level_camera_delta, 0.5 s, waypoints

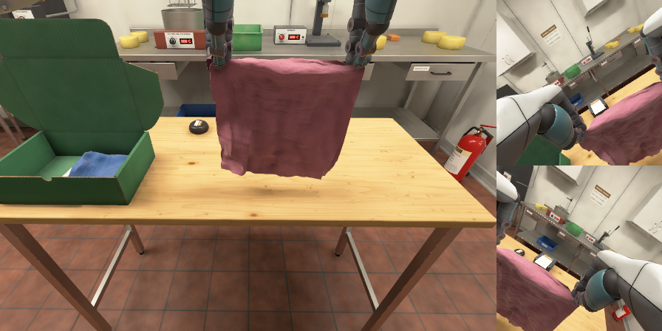R 186 98 436, 0 98 20, 1 -20 98, 0, tips 19 52 153, 31 61 154, 6 62 154. L -47 97 439, 0 98 20, -1 20 -98, 0, tips 19 -47 153, 30 -61 154, 6 -60 153. Base. Head 0 37. Camera 413, 0 60 80, 100 0 0

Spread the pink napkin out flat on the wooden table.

R532501493t506532485i497478489m501491495 L531500492t506466485i498522489m501509496 B500500500
